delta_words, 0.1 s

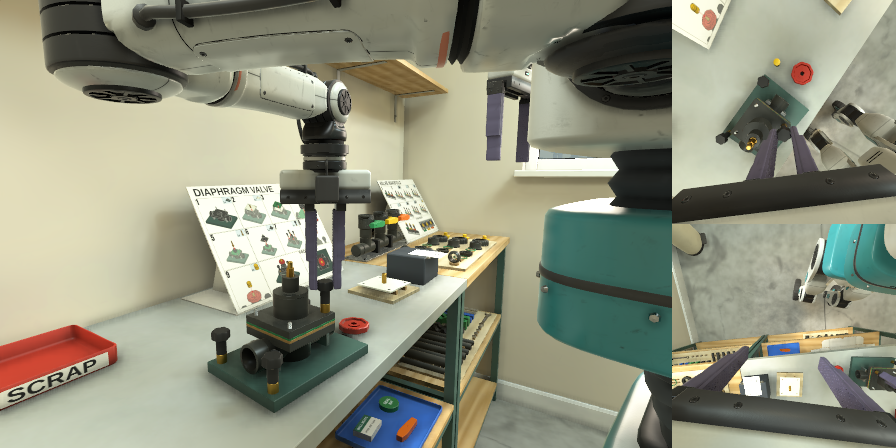R 346 -37 744, 0 100 0, -73 0 -68, 128. L -17 160 542, 0 100 1, 99 0 12, 24. Base. Camera 1113, 0 13 99, 100 0 0

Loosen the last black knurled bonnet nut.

L right 0 ccw 30 close 9 B500500500
